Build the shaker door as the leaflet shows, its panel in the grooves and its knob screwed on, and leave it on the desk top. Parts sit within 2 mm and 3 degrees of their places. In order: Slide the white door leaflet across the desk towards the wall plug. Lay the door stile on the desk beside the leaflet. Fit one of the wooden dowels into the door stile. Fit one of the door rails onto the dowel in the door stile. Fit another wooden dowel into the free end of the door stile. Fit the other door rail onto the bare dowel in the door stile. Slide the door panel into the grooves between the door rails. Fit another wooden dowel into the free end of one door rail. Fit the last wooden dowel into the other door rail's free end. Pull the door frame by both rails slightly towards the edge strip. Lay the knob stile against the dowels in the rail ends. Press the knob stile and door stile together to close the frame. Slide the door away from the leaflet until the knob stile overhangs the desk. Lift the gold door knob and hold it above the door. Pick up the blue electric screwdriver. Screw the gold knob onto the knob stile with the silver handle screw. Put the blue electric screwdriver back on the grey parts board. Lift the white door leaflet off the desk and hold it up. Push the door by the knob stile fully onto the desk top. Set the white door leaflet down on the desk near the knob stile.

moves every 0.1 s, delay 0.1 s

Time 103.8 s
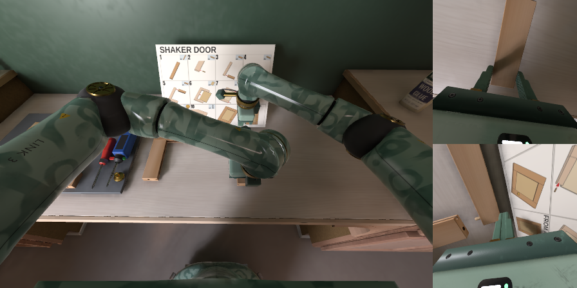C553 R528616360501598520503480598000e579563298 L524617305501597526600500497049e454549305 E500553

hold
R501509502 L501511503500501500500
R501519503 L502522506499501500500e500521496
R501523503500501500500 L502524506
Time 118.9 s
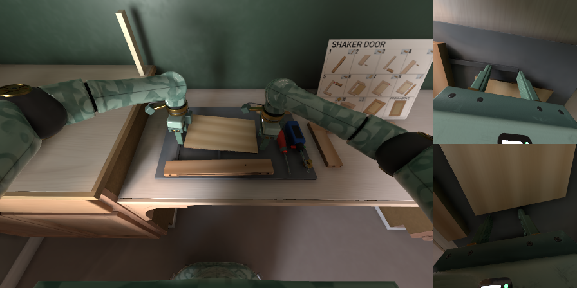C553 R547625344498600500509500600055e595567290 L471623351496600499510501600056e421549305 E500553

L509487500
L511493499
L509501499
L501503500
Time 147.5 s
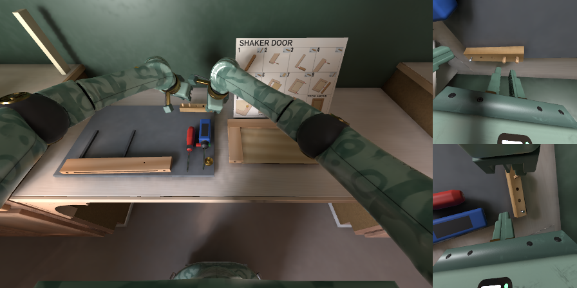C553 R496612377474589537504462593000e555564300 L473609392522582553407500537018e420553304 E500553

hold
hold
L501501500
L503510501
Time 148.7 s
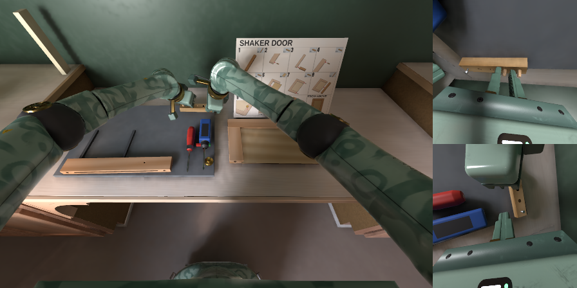C553 R496612377474589537504462593000e555564300 L475619393522582553407500537018e425558304 E500553

hold
hold
hold
hold
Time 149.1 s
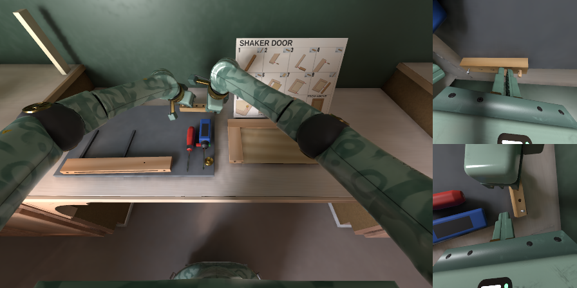C553 R496612377474589537504462593000e555564300 L475619393522581554408500538006e425558304 E500553

hold
hold
hold
hold
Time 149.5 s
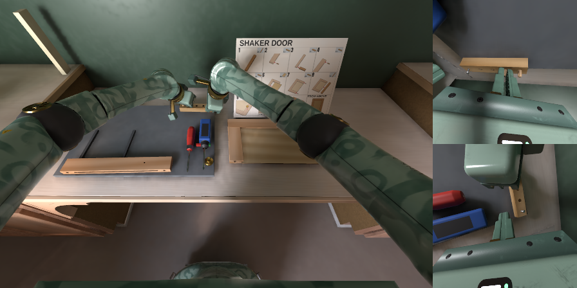C553 R496612377474589537504462593000e555564300 L475619393522581554408500538006e425558304 E500553

hold
hold
hold
R502498497499500499500 L499500499
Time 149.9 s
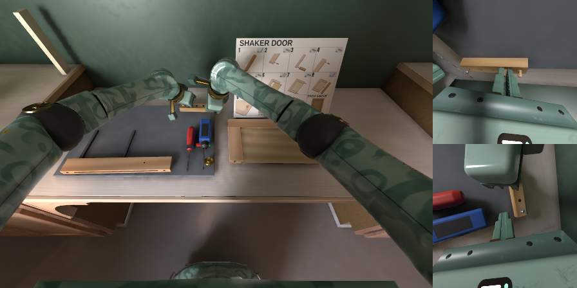C553 R496612377474589537504462593000e555564300 L475619393522581554408500538006e425558304 E500553

R511488485496501496500 L500492499
R522478472492501493500 L500482499
R530479463490502491500 L502470497500500501500
R533488459489502490500 L502466493500502502500
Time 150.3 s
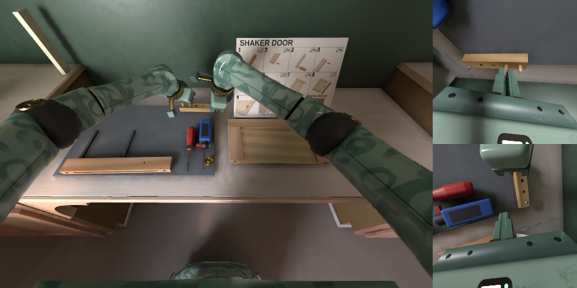C553 R501606369480593531503469595000e561563300 L475614392522582553408500538006e424556303 E500553

R533504459488502489500 L504474477499508507500e482480499
R532517460488502489500 L508484459499514512500
R529528462488502490500 L510490446499517516500
R526531467490502491500 L511492441498519518500
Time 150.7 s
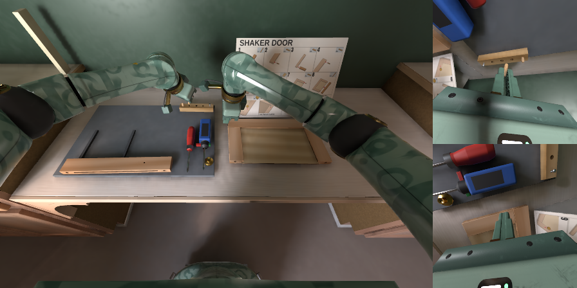C553 R515610351495599515503485599000e574565298 L478604378518585550416487553006e414547302 E500553

R516522479493501494500 L512494440498520519500
R506509491 L512496441498520519500
L512496444498521519500e503481502
L513497446499523520500
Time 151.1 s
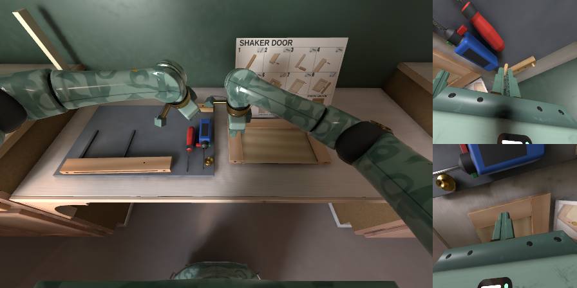C553 R519616346500600509503491600000e576567297 L481602357510588546437470571006e411543302 E500553

L514498449499524521500
L515499451500524521500
L515500455500525521500
L516501457500526521500
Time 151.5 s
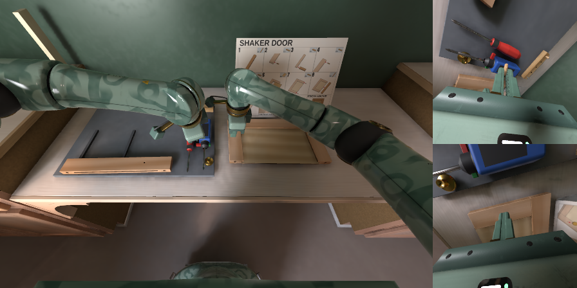C553 R519616346501600509503491600000e576567297 L487601336500589545475456586006e415536303 E500553

L516502461501526521500
L516503464502526521500
L517504469502526521500
L517504473503526521500
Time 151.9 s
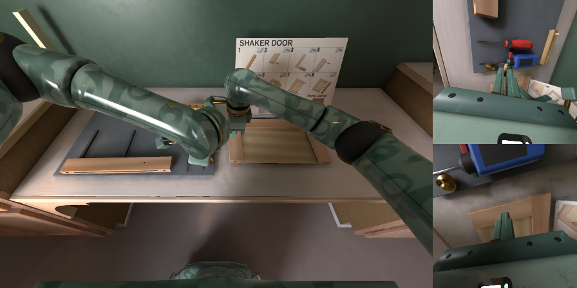C553 R519616346501600509503491600000e576567297 L492602321491586550522453585006e428530306 E500553

L517505477504525520500
L518506481504525519500
L518508485505526520500
L519510490505526520500
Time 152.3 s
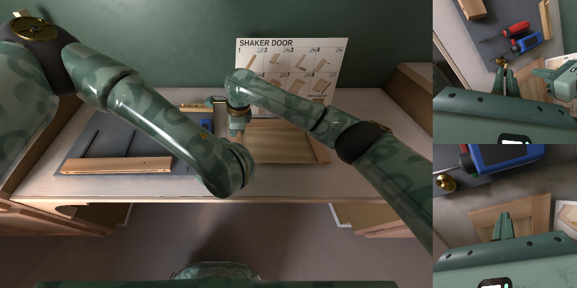C553 R519616346501600509503491600000e576567297 L500604312487580559563460567006e446528307 E500553

L519511496506526519500
L520512502507525518500
L521515509509525518500e520521497
L522518516510526518500e510533499
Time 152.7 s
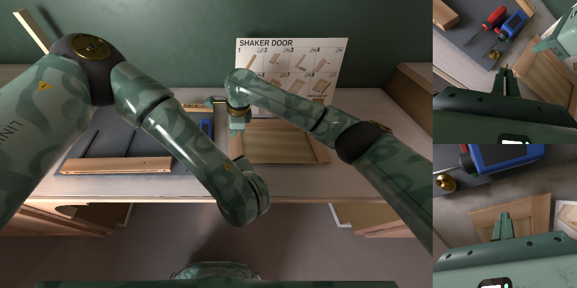C553 R519616346501600509503491600000e576567297 L508609311491570571591477534006e459531305 E500553

L523520522510526518500e497545500
L521519524510524517500e494542499
L512512516507515511500e497524498
Le497508500
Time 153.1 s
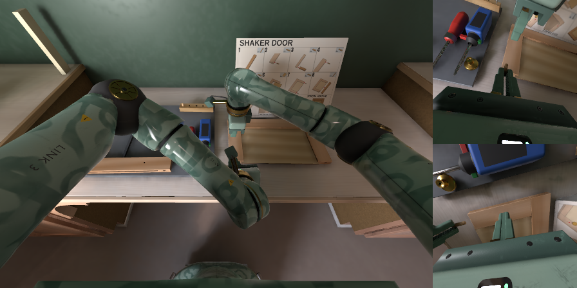C553 R519616346501600509503491600000e576567297 L517617319501558582600499499006e461547304 E500553

L500500500500501500500
hold
hold
L500499500 B499500500
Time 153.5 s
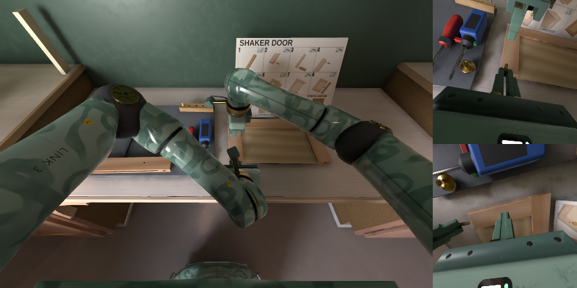C553 R519616346501600509503491600000e576567297 L517618320503557582600500496006e461549304 E500553

B491498500
B479496499
B471494499
R501497497 B474495499
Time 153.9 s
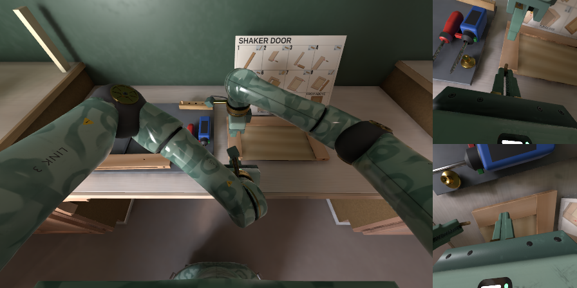C553 R519616345501600508503492600000e576567298 L517618320503557582600500497006e460549305 E500553

hold
hold
hold
hold
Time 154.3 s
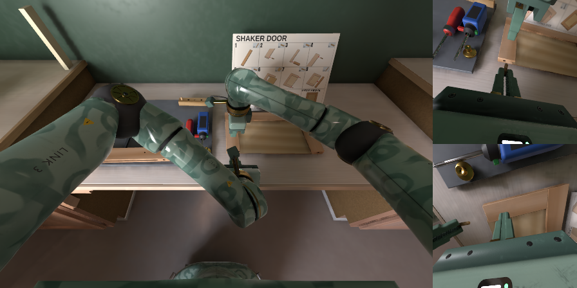C553 R519616345501600509503491600000e577567297 L517618320503557582600500497006e461549303 E500553

hold
hold
hold
R500508507 L500511505e493517499
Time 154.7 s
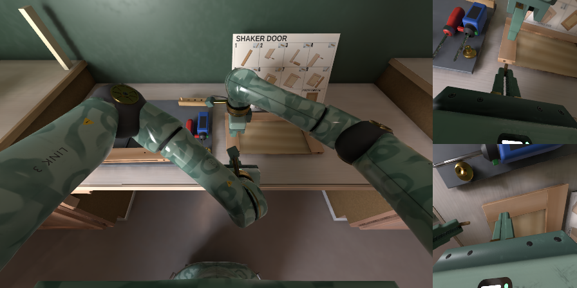C553 R519616346501600509503491600000e576567297 L517618320503557582600500497006e461549304 E500553

R501515513 L499521510e490525498
R500519511 L498523511e494521497
R500517505 L499517507
R500510500 L500509502
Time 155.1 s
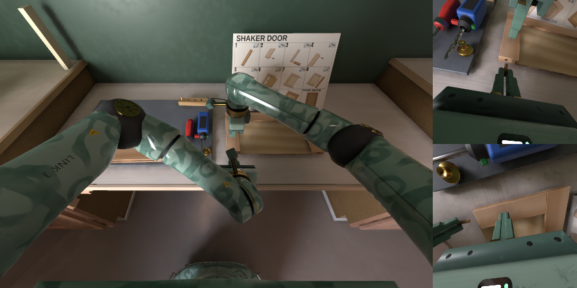C553 R520622349501600508503492600000e574569297 L517625323502557582600500497006e458556303 E500553

hold
hold
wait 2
L500501500e498505499
L500503500e496508499
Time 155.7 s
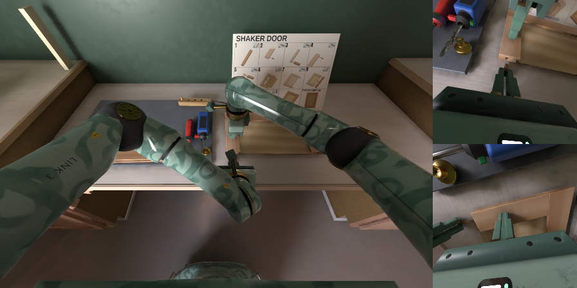C553 R519624350501600509503491600000e573570296 L517627324503557582600500497006e458557303 E500553

L500503499e497507499
hold
hold
hold
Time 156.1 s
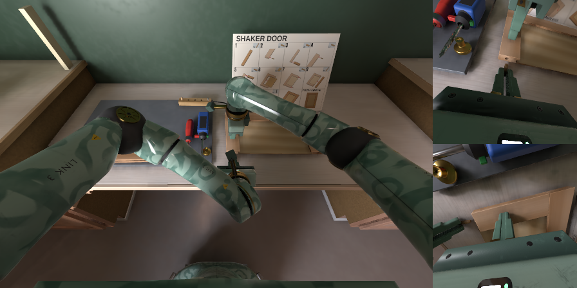C553 R519624350501600509503491600000e573570297 L517627324503556583600500497006e457559303 E500553

R500502500 L499502501
R500505500 L499500503
R500507500 L499499505
R500510500 L499498507
L500498508
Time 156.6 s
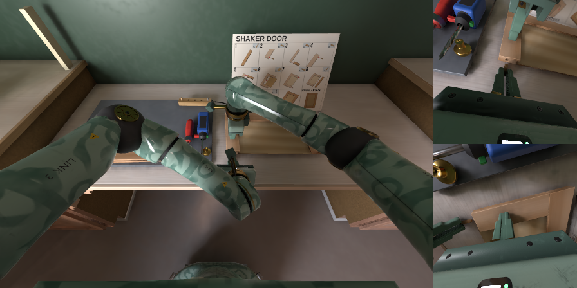C553 R519624350500600509503491600000e573571297 L517627326503557582600500497006e457559303 E500553

L500499509
L500500510
L499500510
hold
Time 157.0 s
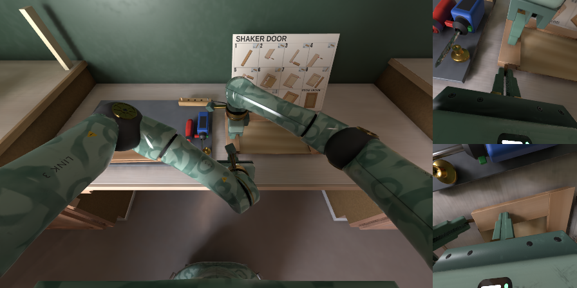C553 R519624350500600509503491600000e573571297 L517626329503557582600500497006e456558304 E500553

hold
hold
L499500505
L499500506
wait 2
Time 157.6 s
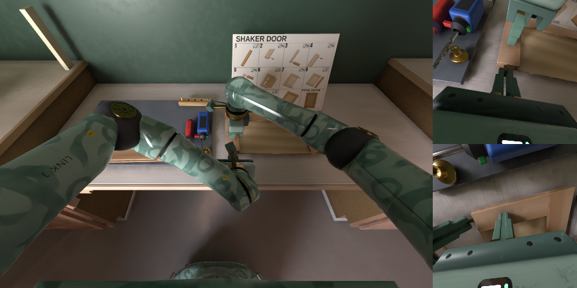C553 R519624350501600509503491600000e572571297 L517626330503558582600500496006e456557304 E500553

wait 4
L498500505500499500510
L498500505500499500509
L499500503
hold
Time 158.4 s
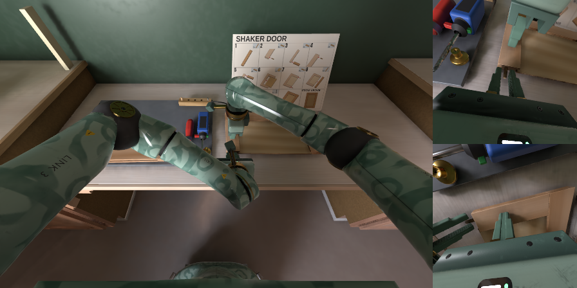C553 R519624350501600509503491600000e573571297 L517626331502558582600500497016e456557304 E500553

L501500498
L500502492
L500503485
L500502488
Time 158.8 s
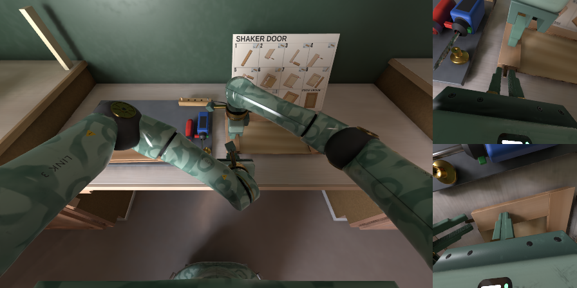C553 R519624350501600509503491600000e573571297 L517626329502558582600500497015e456558304 E500553

L500501495500500500485
R500511499
L500500502
R500512499 L500500508
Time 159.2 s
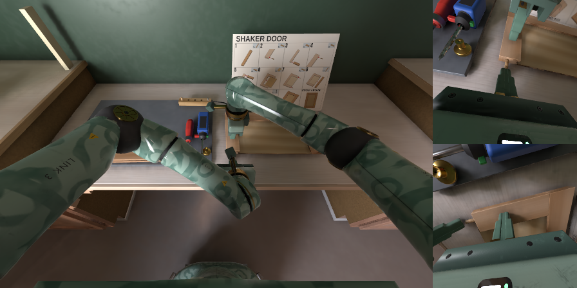C553 R519624350501600509503491600000e573571297 L517627326502558582600500497000e456559303 E500553

R500512498 L500500513
L500501514
R500512497 L500501516
R500512496 L499501518
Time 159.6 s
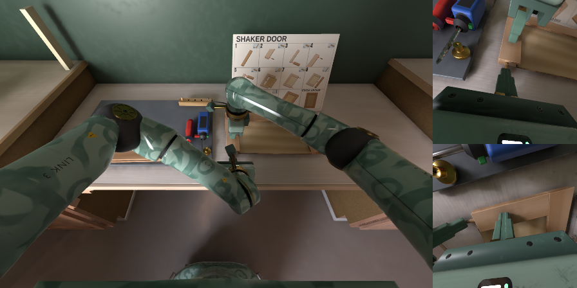C553 R520624351501600510503490599000e573571297 L517627329502558581600500497000e456558304 E500553

L499501520
R500512495 L499501518502499500500
L499501515
hold
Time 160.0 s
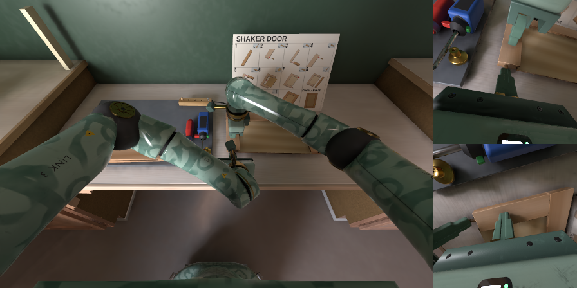C553 R520624351501599511503489599000e573571297 L517627331502559581600500497000e456557304 E500553

hold
hold
R499512497 L499500501
R499512501 L500499492e503501499
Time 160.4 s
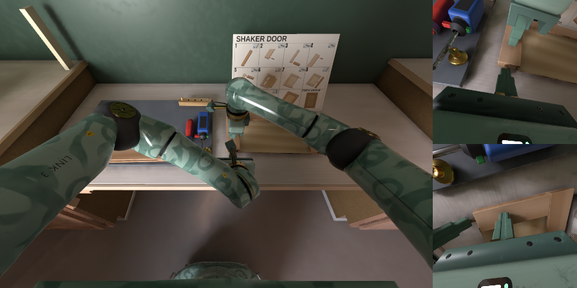C553 R520624351501599512503488599000e574571297 L517627331502559581600500497000e456557304 E500553

R500512502 L501500489
R500510502 L500497494
R500498502 L498483500499499499500
R500485502 L496468502498496497518
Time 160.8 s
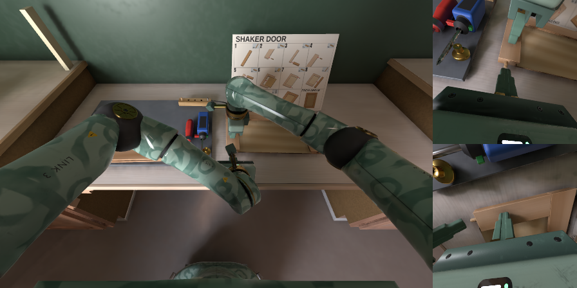C553 R520624351501600509503491600000e572570297 L517626328502557582600500498000e457558304 E500553

R500472502 L491467501497491492500
R500467500 L486475499495485487500
R500479499 L480484500493480483500
L477489502492477480500
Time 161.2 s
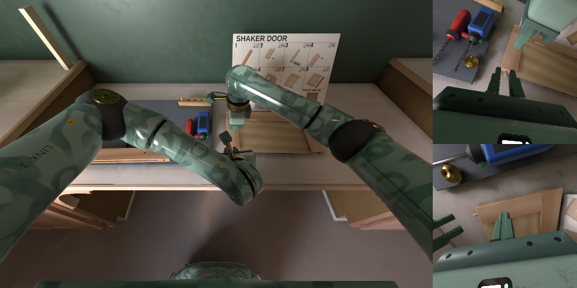C553 R520615351501600509503491600000e573566299 L513614328499561579599490510018e451552306 E500553

R500500500 L477492505492475479500e475496502
L478492507492475478500
L478493510493475478500
L478495513494475479500
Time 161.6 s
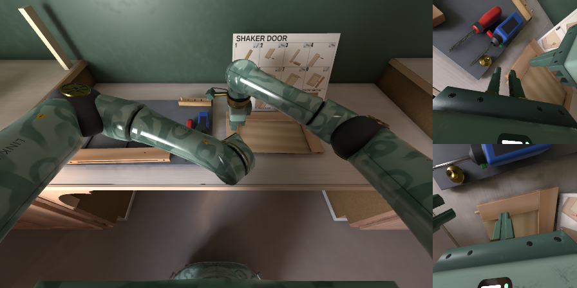C553 R520613351500600509503491600000e573565299 L504610330493572569583465545018e440550306 E500553

L478496516494475479500
L479496518494475478500
L479496520495475478500
L480497522496475479500
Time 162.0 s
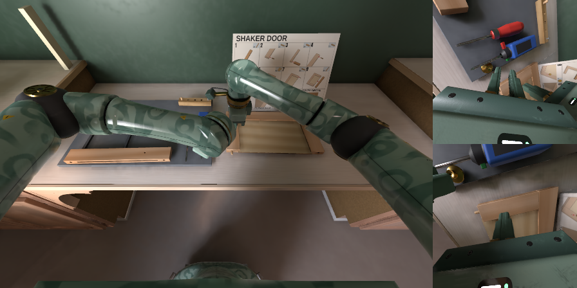C553 R520613351500600509503491600000e573565299 L495608337493581559547451573018e428551305 E500553

L480498524496474479500
L480498526496474478500
L480498528497475478500
L481499531498475478500
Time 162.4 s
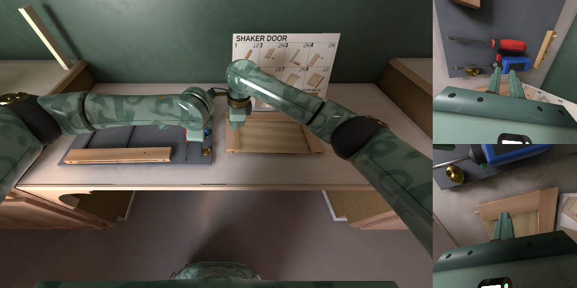C553 R520613351500600509503491600000e573565299 L487607347498586551501449586018e418553303 E500553

L482500533498475478500
L482500535498475478500
L481501537498475478500
L481501540498475478500
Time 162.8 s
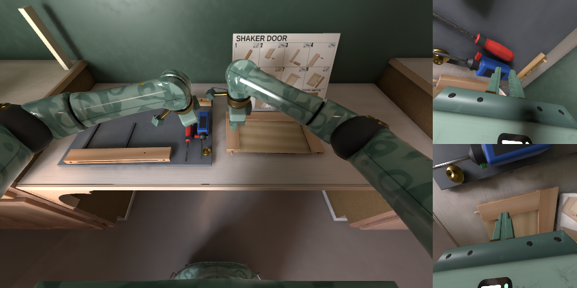C553 R520613351501600509503491600000e573565299 L480607361508587548455460580018e412556300 E500553

L481503543499475478500
L482503546499475478500
L482504547499475478500
L484503545500476480500
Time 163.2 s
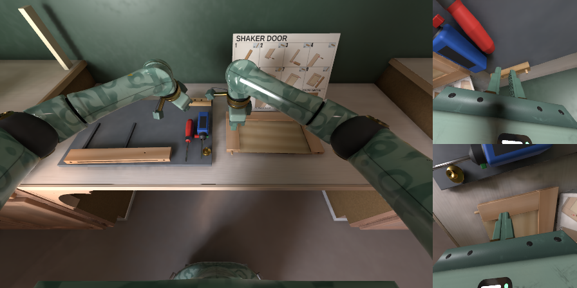C553 R520613351501600509503491600000e573565299 L472608379517585549420483558018e413560300 E500553

L490502528500485487500
L497500511501494495500
hold
L501499499
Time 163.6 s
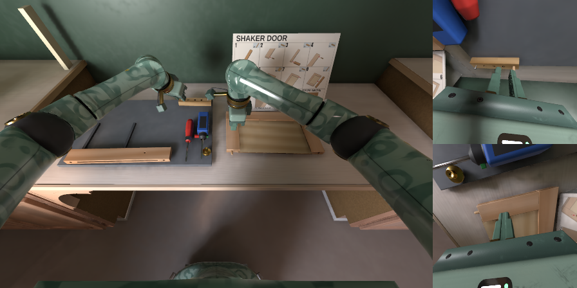C553 R520613351501600509503491600000e573565299 L468609392522582553407501538018e418561301 E500553

hold
hold
L501499499
hold
hold
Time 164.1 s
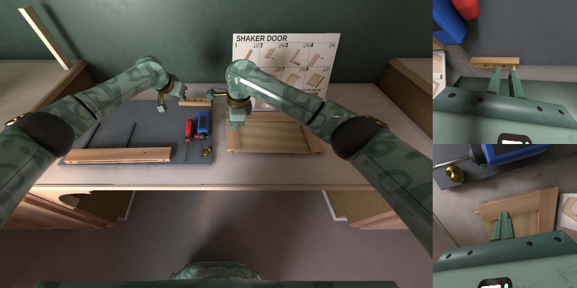C553 R520613351501600509503491600000e573565299 L468609392522582553407500538018e418561301 E500553

hold
B501500500
B504501500
B509503500
B513505500
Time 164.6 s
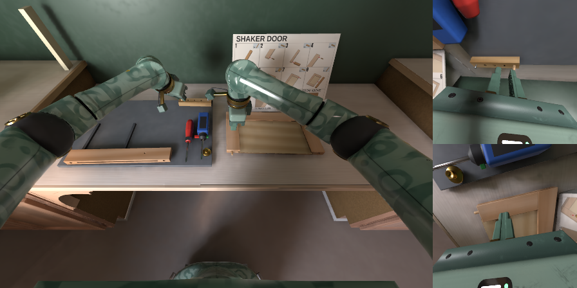C553 R520613351500600509503491600000e573565299 L468609392521582553407500538018e418561301 E500553

B516505500
B516505499
B515505499
B512504500
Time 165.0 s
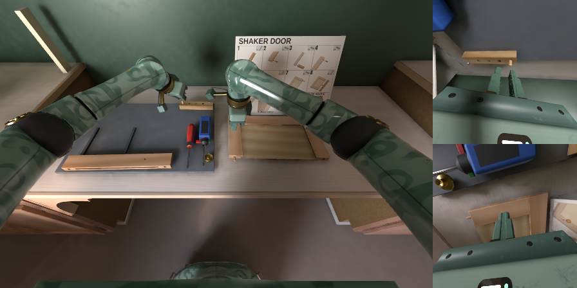C553 R520613351501600509503491600000e574565298 L468609392522582553407500538018e419561300 E500553

B508503500
hold
hold
hold
